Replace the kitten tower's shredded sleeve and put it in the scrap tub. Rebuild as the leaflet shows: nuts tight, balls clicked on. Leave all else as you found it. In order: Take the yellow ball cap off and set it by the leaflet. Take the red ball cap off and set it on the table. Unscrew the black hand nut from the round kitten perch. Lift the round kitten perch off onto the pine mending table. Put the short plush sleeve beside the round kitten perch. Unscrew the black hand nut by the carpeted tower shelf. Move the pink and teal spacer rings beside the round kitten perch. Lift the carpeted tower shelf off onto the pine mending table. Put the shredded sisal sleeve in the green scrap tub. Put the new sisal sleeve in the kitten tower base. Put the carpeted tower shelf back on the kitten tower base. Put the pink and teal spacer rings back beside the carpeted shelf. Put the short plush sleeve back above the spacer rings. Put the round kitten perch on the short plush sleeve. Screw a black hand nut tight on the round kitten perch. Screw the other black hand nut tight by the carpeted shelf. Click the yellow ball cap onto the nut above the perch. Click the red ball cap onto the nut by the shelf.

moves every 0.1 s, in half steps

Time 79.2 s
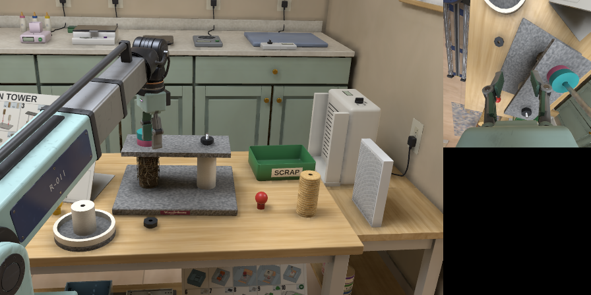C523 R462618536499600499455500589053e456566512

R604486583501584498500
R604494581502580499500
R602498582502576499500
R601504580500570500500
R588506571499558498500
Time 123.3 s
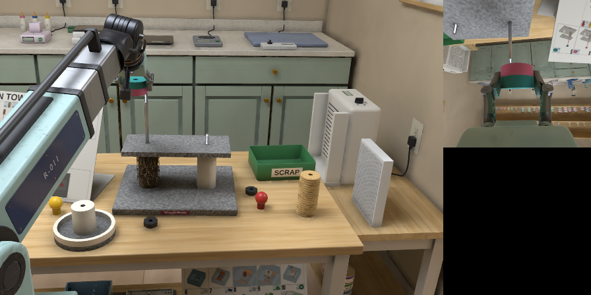C523 R448588546498570571400500496057e444556483

R484618442
R486626456
R490630472
R495632481
R499634488
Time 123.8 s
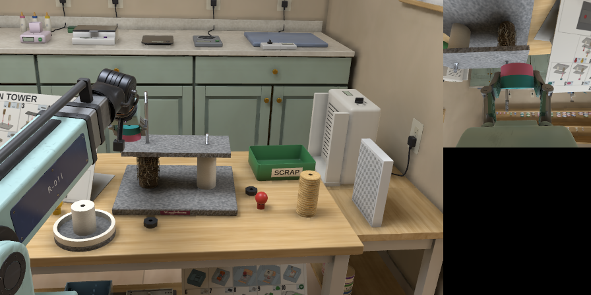C523 R445617537497570571400500496057e441580472

R499634490
R498634492
R498632492
R498626492
R498614494
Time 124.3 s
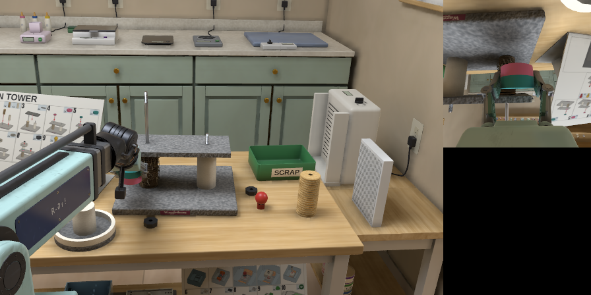C523 R445647535497570571400500496057e441604470

R499592496
R499570498
R499540498
hold
hold
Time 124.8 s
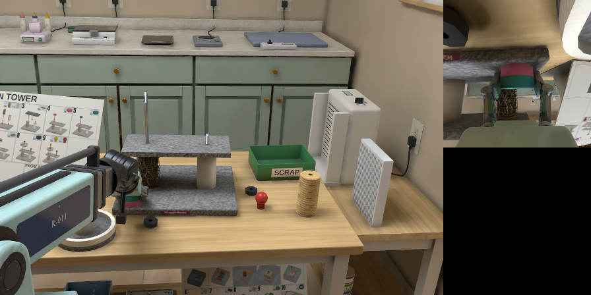C523 R444661535498571571400500496057e441616471

hold
R500500500500502500522
hold
hold
hold
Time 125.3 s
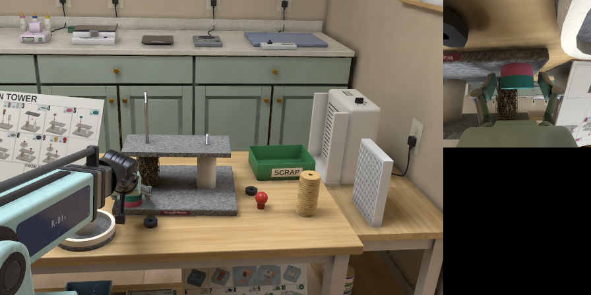C523 R444661535498571571400500497079e440615471

R501498498
R501484483
R501466466
R504444449
R512428445501500502465
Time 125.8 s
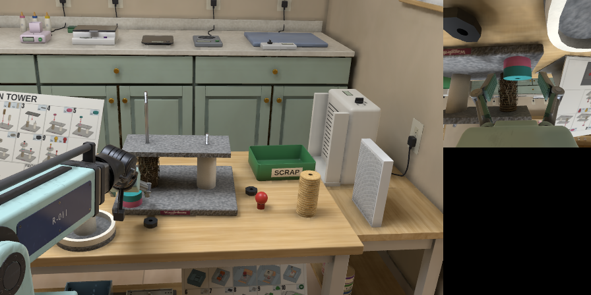C523 R445654528498571571400500497079e441611466

R531414462507508510500
R549410488514518521500
R562426514523530537500
R566446527531540552500
R562468530538548570500
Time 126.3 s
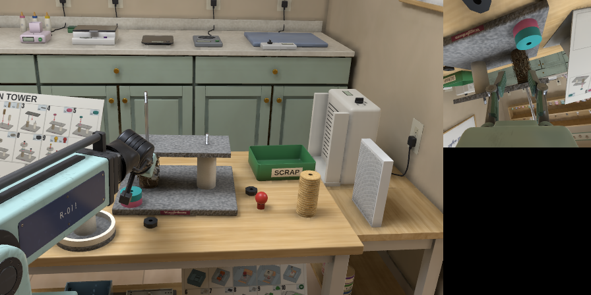C523 R456638528496559581404475514044e449602459

R556480528544550583500
R548490522543546588500
R543492519542538584500
R540494518540530582500
R540492518540524582500
